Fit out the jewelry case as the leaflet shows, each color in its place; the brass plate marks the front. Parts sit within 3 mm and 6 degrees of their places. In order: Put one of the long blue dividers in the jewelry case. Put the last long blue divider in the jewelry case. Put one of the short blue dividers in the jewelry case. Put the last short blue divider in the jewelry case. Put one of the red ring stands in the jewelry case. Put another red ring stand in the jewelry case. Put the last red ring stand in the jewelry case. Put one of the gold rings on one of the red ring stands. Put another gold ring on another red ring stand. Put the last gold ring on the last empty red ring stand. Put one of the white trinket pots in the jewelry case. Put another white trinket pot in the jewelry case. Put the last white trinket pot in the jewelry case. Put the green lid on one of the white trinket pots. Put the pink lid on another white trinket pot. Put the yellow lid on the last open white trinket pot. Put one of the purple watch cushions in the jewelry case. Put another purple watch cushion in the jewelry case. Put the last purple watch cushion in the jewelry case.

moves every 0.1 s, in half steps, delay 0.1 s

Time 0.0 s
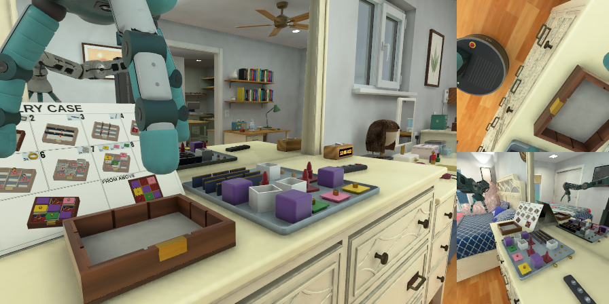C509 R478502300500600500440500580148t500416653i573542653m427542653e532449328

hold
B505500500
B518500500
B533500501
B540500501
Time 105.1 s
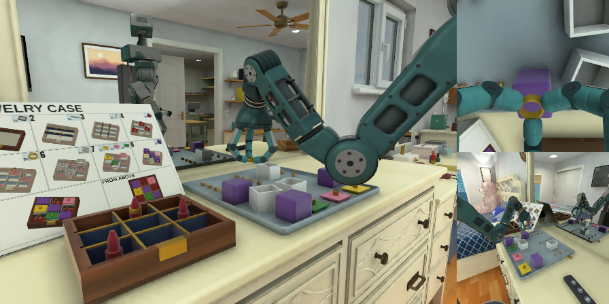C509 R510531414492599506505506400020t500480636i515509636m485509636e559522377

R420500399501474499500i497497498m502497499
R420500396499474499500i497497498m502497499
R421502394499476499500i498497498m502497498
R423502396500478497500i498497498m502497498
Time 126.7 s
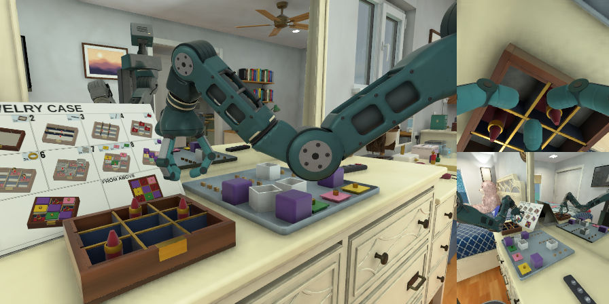C509 R474533385500600500562500421032t500476637i521512637m479512637e536516365

Rt500455517i537521517m463521517
Rt500453509i543525509m457525509
Rt500468501i529517501m471516501
Rt500482497i517510497m483510497
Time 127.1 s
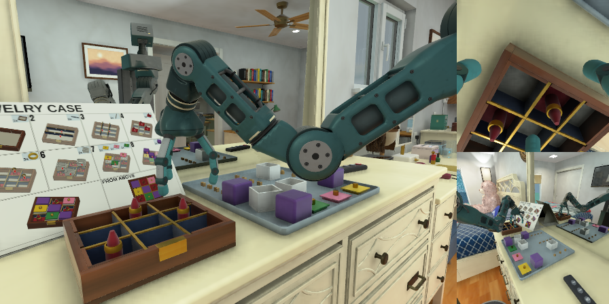C509 R474533385500600500562500421128t500427655i562536655m437536655e536516365

hold
Rm497502499
hold
Rt500502500i499499500m501500500
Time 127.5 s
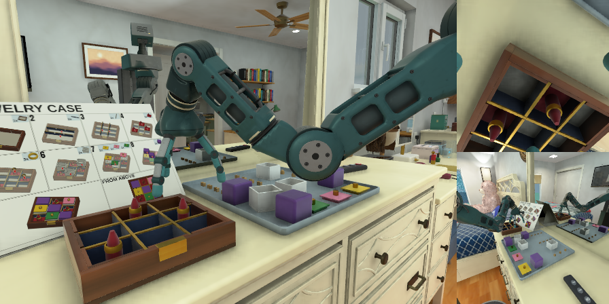C509 R474533385500600500562500421148t500416652i573542652m427542653e536516365

R503494506500502500500t500512500i494497500m506497500
R509486511501504501500t500513500i489494500m510494500
R522480532502510504500t500510500i490494500m509495500
R538478553503518506500t500506500i490494500m509495500
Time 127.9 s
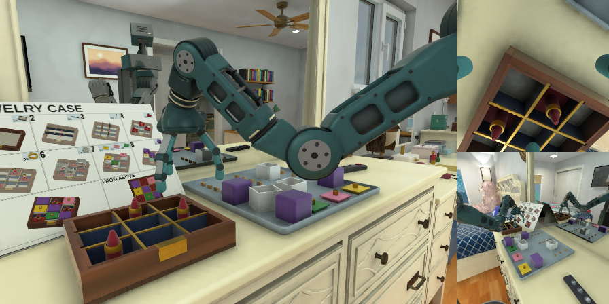C509 R475530388499600501559501419128t500429652i563536653m437537653e536516366

R554482577504526507500t500505500i490494500m509495500
R564486592504530507500t500505500i490494500m509495500
R570490600503534508500t500505500i490494500m509495500
R570492603502536507500t500507500i490494500m509495500
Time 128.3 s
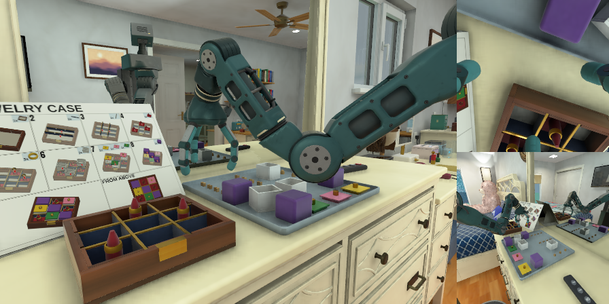C509 R486527403494600504544506410109t500435653i552530653m446531653e539519372

R572496602502536504500t500508500i490494500m509495500
R572498602500536503500t500508500i496498500m510495500
R570500600499536501500t500508500i496498500m504498500
R569502602499536501500t500508500i497498500m504498500
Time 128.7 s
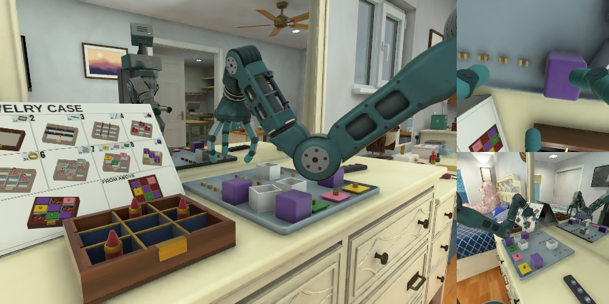C509 R503526427491599505515507401086t500445653i543525653m457525653e547521387

R570502603497536500500t500508500m504498500
R569504602496536499500t500501499i496498499m505497499
R569506602494534497500t500501500i499500500m501500500
R569510602496534496500t500501500i499500500m501499500
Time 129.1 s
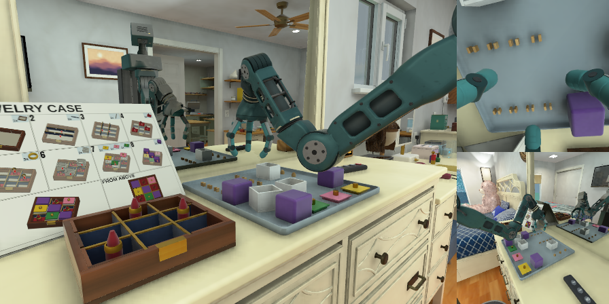C509 R515527446493600504492504400077t500451652i539523652m461523652e552520396

R566516596494532494500t500505500i495497499m505497499
R560522588496530493500t500503500i500500501m500500499
R548530574496524493500i501501500m499501500
R535534553497516494500
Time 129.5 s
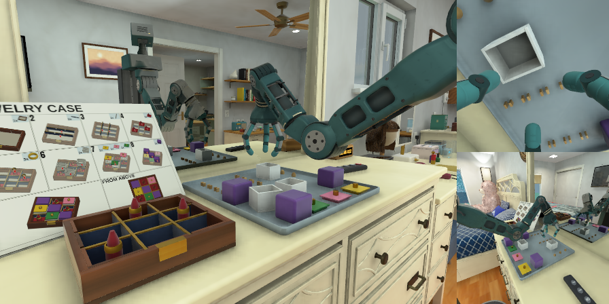C509 R529531465497600501470500404072t500454652i538522653m463522652e558516408

R520532531500510497500
R507526513
R501516501
R500506500500500500500
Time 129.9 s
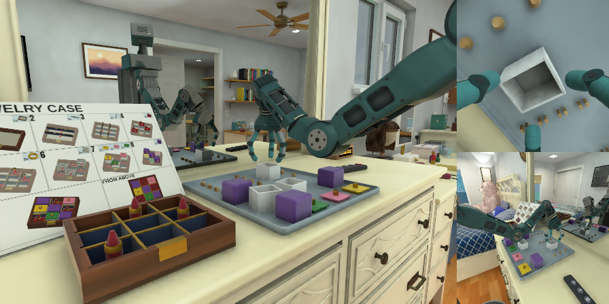C509 R532537471499600500465500406074t500454652i539523652m461523652e561515411

hold
R500500500
hold
R500508500
R500520500
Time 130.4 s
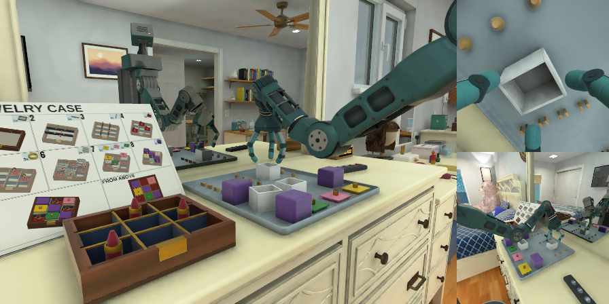C509 R533538471499600500464500407074t500454652i539523652m461523652e561515411

R500526500499500499500
R500524500t500501500i499500500m501499500
R500516500t500505500i496498500m504498500
R500510500
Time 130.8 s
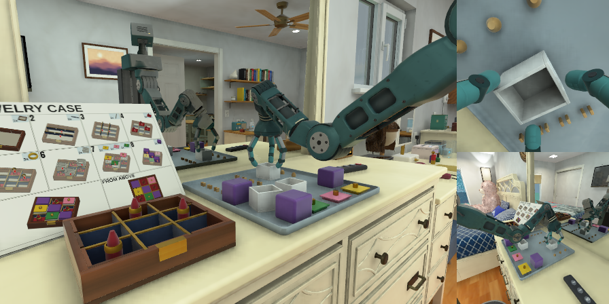C509 R533542471500600499464499407074t500454652i539523652m461523652e562517410

R500506500t500505500i496498500m504498500
Rt500505500i496498500m504497500
R500500500t500505500i496498500m504497500
Rt500499500i496498500m501500500
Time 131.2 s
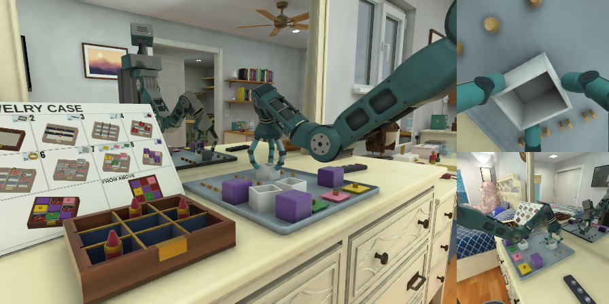C509 R533544471500600499464499407063t500461653i534520652m465520653e562518409

Rt500502499i498499499m503498499
Rt500506498i494496498m508496498
Rt500509498i493496498m509494497
Rm509495498
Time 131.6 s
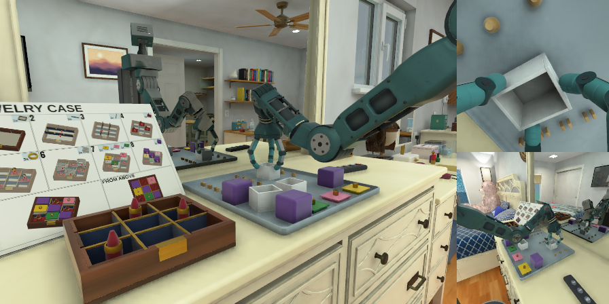C509 R532543471500600499464499407060t500461652i533519652m467519652e562518409

Rt500507499
R500492500
R500482500
R496462496500498500500
R488444489500496500500
